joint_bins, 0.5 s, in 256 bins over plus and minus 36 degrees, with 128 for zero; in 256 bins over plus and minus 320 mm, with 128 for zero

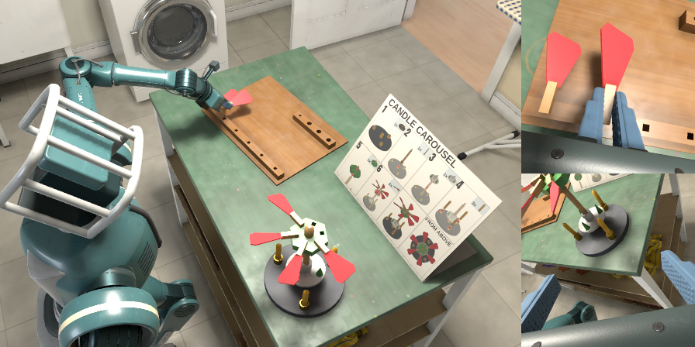R joints -29 53 67 127 -63 84 -12, 318 -363 215, 57 65 -50, 58 -75 -31, 110. L joints 63 99 -71 113 -119 51 49, 443 529 89, 60 23 -77, 37 -93 0, 11. Torso joints 340. Base. Camera 224 -644 1180, 17 61 -77, 96 -27 0

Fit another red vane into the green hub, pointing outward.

128 128 128 128 128 128 128 255 143 98 161 150 132 190 140 0 128 128 128 128
